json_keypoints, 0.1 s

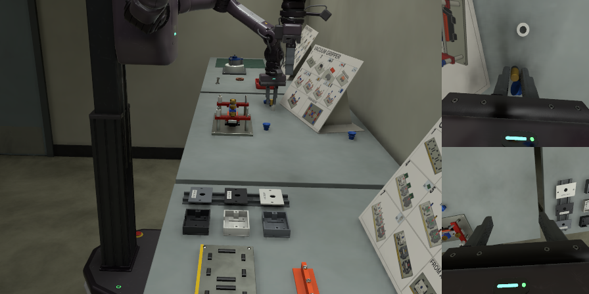R 494 -349 1155, 0 0 -100, -10 -100 0, 79. L 515 339 873, 0 0 -100, -99 -12 0, 19. Base. Camera 334 -1593 1390, -2 93 -36, 100 3 2
{"right": {"points": [494.1, -349.0, 1275.1, 498.9, -299.9, 1155.1, 489.2, -398.5, 1155.2]}, "left": {"points": [514.5, 339.5, 992.9, 495.3, 336.7, 872.9, 533.8, 341.2, 872.9]}, "base": [0.0, 0.0, 0.000]}

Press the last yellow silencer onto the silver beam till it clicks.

{"right": {"points": [494.2, -349.0, 1275.1, 498.9, -299.8, 1155.1, 489.3, -398.3, 1155.2]}, "left": {"points": [514.1, 339.5, 993.0, 504.2, 337.8, 873.0, 524.6, 340.1, 873.0]}, "base": [-0.1, -0.1, 0.000]}
